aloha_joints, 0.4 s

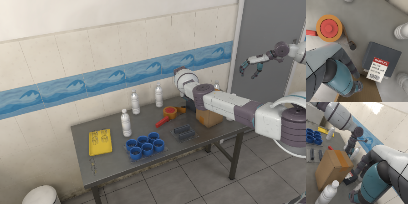R joints 82 75 -68 116 92 -43 -6, 641 -274 1165, 18 18 -97, 69 68 26, 48, tips 21 24 153, 29 92 154, 6 92 155. L joints 89 8 -83 31 97 -83 80, 868 -14 961, -41 -71 -58, -32 -48 82, 0, tips 21 -43 153, 24 -74 155, 9 -54 93. Torso joints 545. Base. Camera -314 980 1942, 74 -39 -55, -50 -86 -5
[1.555, 0.133, -1.450, 0.545, 1.691, -1.446, 1.395, 0.00, 0.021, -0.043, 0.153, 0.024, -0.074, 0.155, 0.009, -0.054, 0.093, 1.431, 1.303, -1.185, 2.023, 1.599, -0.751, -0.110, 0.40, 0.021, 0.024, 0.153, 0.029, 0.092, 0.154, 0.006, 0.092, 0.155, 0.545, 0.000, 0.000, 0.000]

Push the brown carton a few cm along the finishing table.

[1.538, 0.099, -1.446, 0.472, 1.697, -1.446, 1.412, 0.00, 0.022, -0.050, 0.153, 0.025, -0.068, 0.155, 0.009, -0.054, 0.093, 1.431, 1.304, -1.185, 2.023, 1.601, -0.750, -0.111, 0.40, 0.021, 0.023, 0.153, 0.029, 0.092, 0.154, 0.006, 0.091, 0.155, 0.546, 0.000, 0.000, 0.000]
